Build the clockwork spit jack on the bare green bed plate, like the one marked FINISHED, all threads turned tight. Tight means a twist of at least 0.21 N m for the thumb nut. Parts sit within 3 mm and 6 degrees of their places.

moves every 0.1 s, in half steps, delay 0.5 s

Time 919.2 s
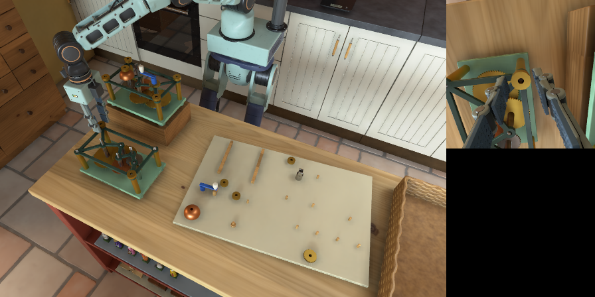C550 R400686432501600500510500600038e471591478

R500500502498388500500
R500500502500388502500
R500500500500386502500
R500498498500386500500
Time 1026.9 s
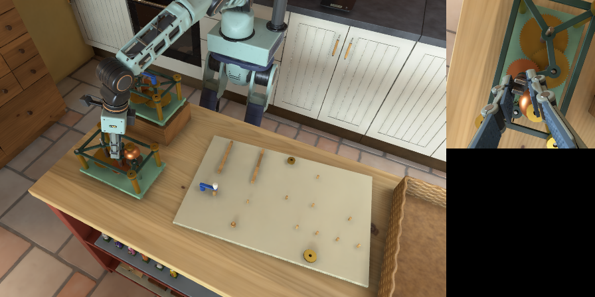C550 R421683400477597498493500600021e494593466

R500502500500500500510
hold
hold
R500500500
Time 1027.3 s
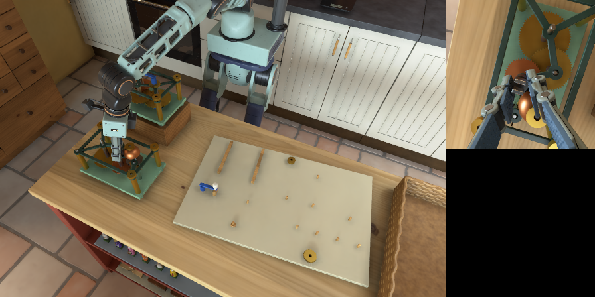C550 R421686400476597498493500600021e494594465

R500490500
R500474500
R500452500
R500430502
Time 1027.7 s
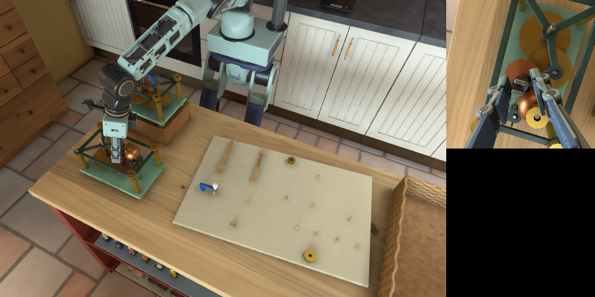C550 R421687400476597498493500600031e494594465

R500428502
R500448502
R500472500
R500490500
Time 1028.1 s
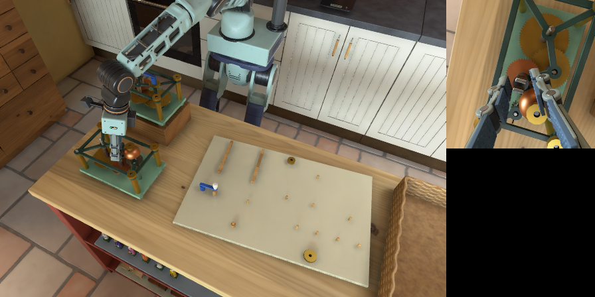C550 R421683400476597498493500600031e494593466

hold
hold
hold
hold
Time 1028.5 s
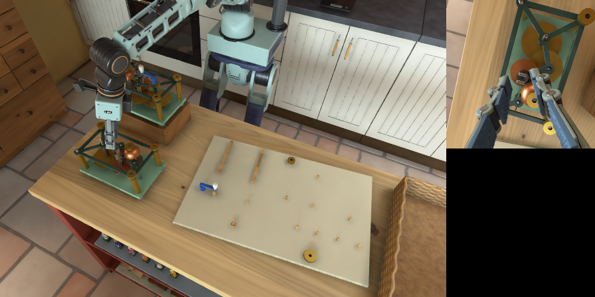C550 R422669400476597498493500600031e494588468

B500501500
B500503500
B500506500
B500509500
B500512500
B500514500
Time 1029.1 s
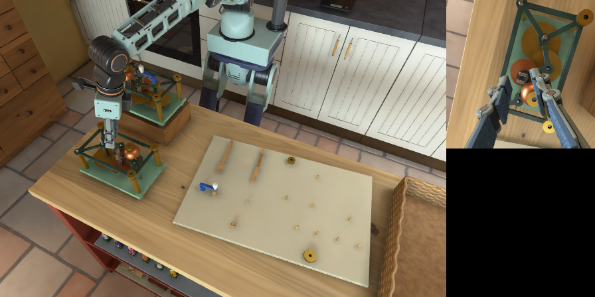C550 R421669400476597498493500600031e494588468

B500517500
B500520500
B501523500
B501525500
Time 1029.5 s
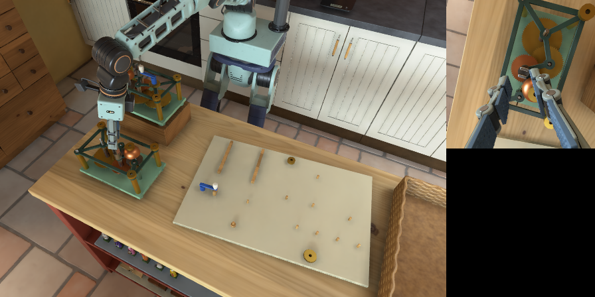C550 R424669398477597498493500600031e496588467

B500527500
B500529500
B500531500
B500533500
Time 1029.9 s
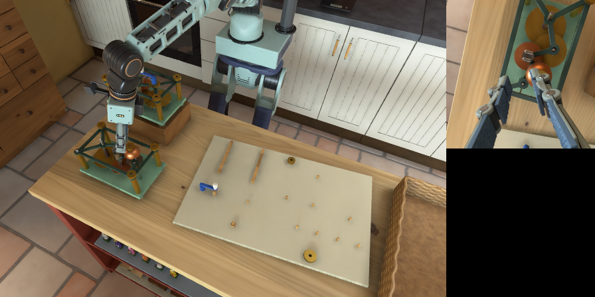C550 R433669394477597498493500600031e505588463

B500535500
B501535500
B501537500
B500538500
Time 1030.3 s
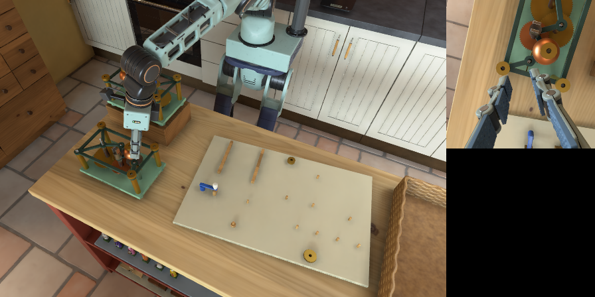C550 R443669389476597498493500600031e513588459

B500538500
B500538500
B501539500
B501539500
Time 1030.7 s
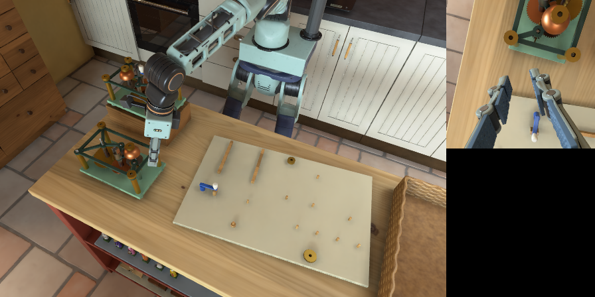C550 R458669381477597498493500600031e531588450

B500538500
B500538500
B500538500
B500536500
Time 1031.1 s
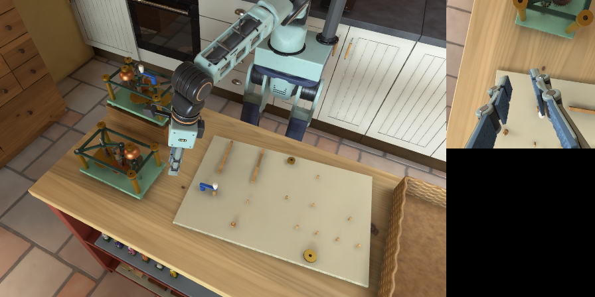C550 R474669374476597498493500600031e546588443

B500534500
B501533500
B501533500
B500530500
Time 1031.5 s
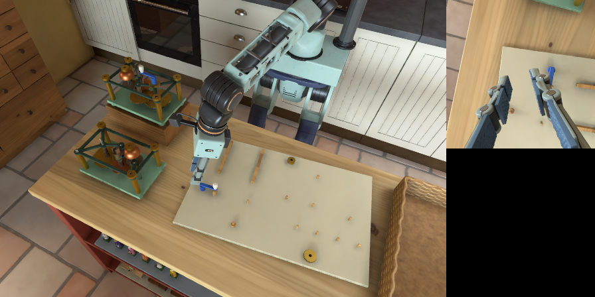C550 R489669367476597498493500600031e561588435

B500528500
B500526500
B500524500
B500521500
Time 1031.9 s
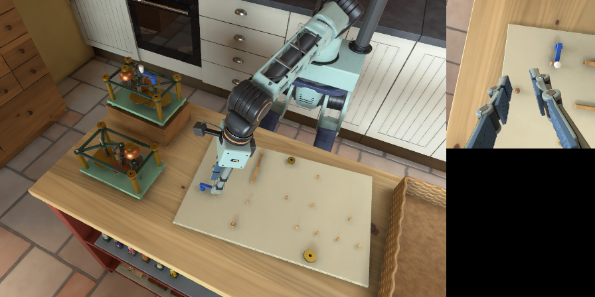C550 R502669360476597498493500600031e575588429

B501518500
B501515500
B500513500
B500510500
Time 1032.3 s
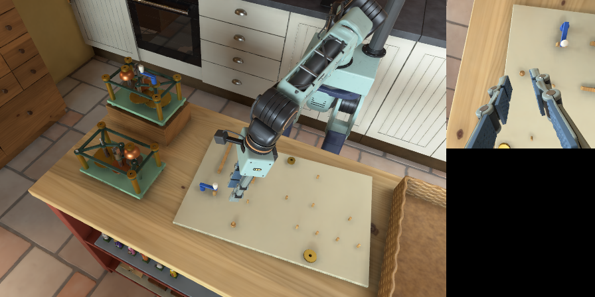C550 R513669355476597498493500600031e585588423

B500507500
B500504500
hold
hold
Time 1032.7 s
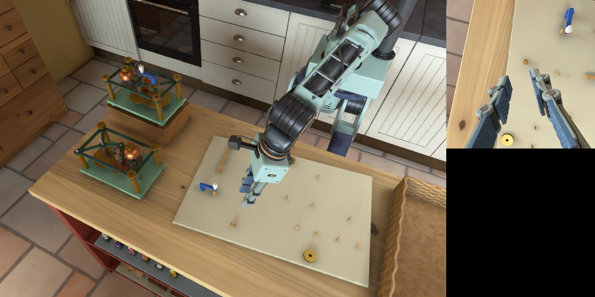C550 R519669351476597498493500600031e592588420

hold
R504496498500496500518
R515496494502488498500
R540510480505468494500
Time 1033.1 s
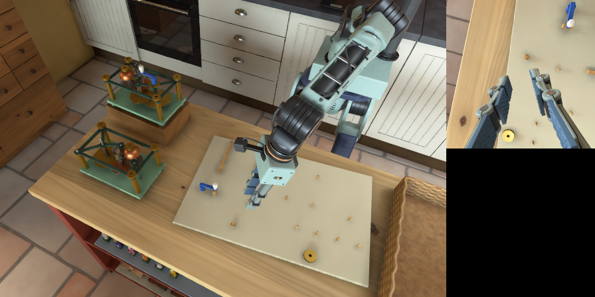C550 R521669351476597498493500600031e593588419

R566530469507446493500
R581546463507434493500
R587558459507430493500
R583564461507432493500
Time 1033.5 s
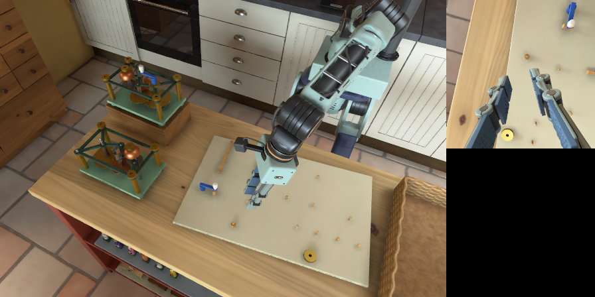C550 R522668350477597498489500599040e594587420

R581568461505432492500
R579570462501434494500
R576574464500436496500
R570574467498444496500
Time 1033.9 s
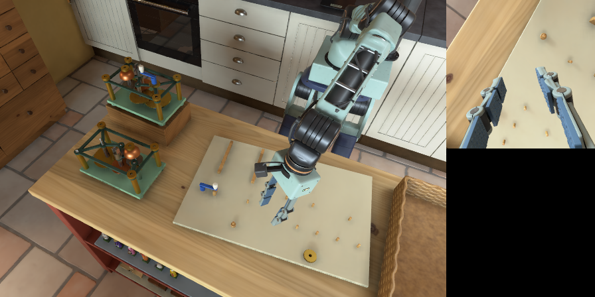C550 R537676343484598494451497587049e596587419

R559570472498452496500
R534550484498470498500
R515530492498486498500
hold
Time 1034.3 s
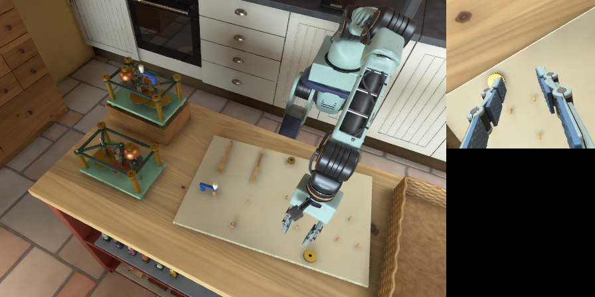C550 R556693334493599491411498546049e598594415

hold
hold
hold
hold
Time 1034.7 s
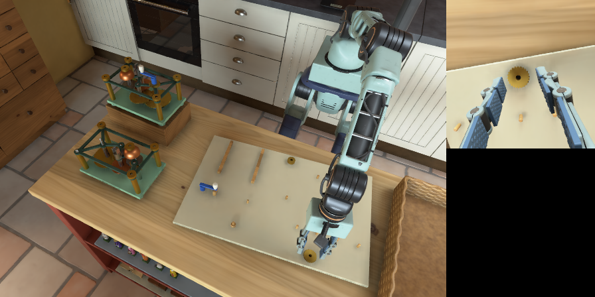C550 R565704330497599489403500523049e598599413

hold
hold
R498502502
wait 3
R504510500
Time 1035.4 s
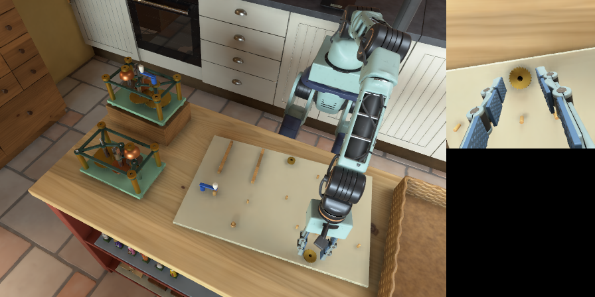C550 R565705330498599488403501522049e598600413

R508522499500502500500
R506532499
R502530500
R500518500
R500506500
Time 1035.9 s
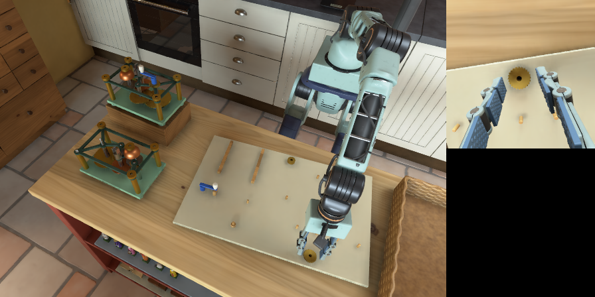C550 R565705330498599488403501522049e598600413

hold
R500500500500500500460
R500500500500500500460
R500500500500500500460
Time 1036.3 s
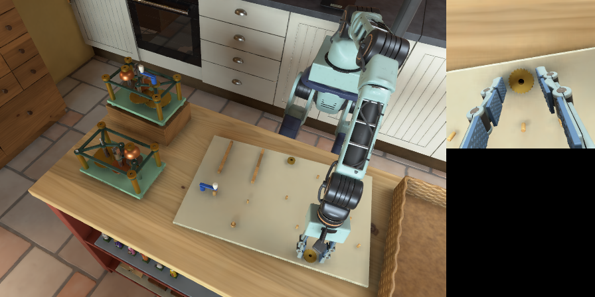C550 R566712330498599489403501523049e598603412

R500500500500500500461
hold
hold
hold
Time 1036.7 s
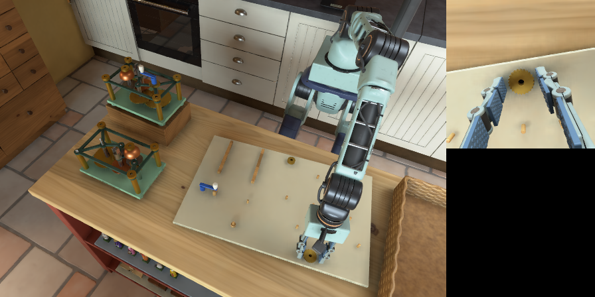C550 R566712330498599488403501523039e598603412

hold
R500482500
R500460500
R500430500
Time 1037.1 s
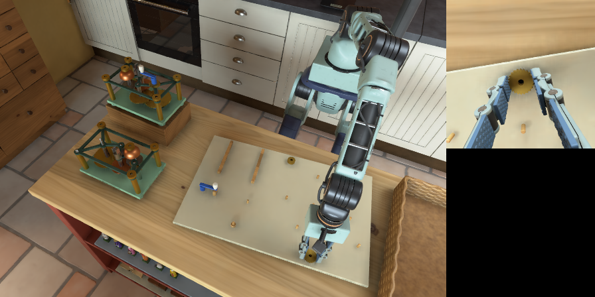C550 R566712330498599488403501523034e598603412

R500408502
R502394502
R502394502
R500398500
R500410500502500500500e509478511
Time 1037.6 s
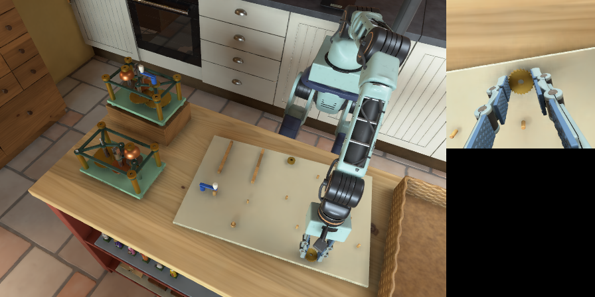C550 R566708330498599488403501523034e598601412

R500434500
R502458500
R500480500
hold
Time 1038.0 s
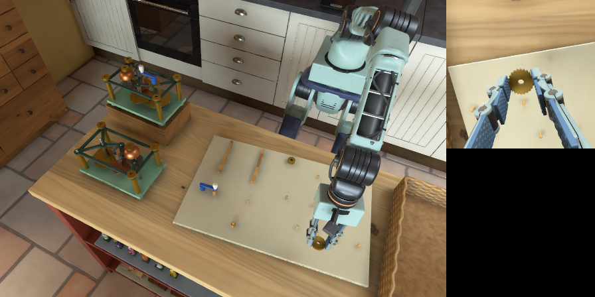C550 R566683330498599488403501523034e600588418

hold
hold
hold
B500499500
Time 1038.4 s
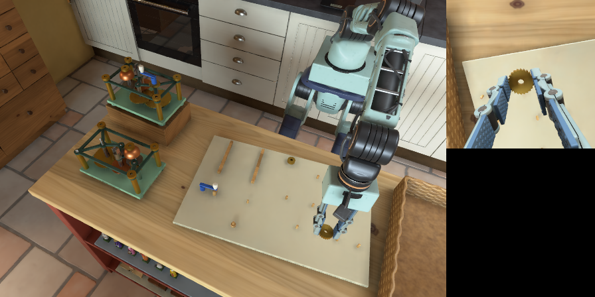C550 R566671330498599489403500523034e601586419

B500497500
B500494500
B500491500
B500489500
B500487500
B500484500
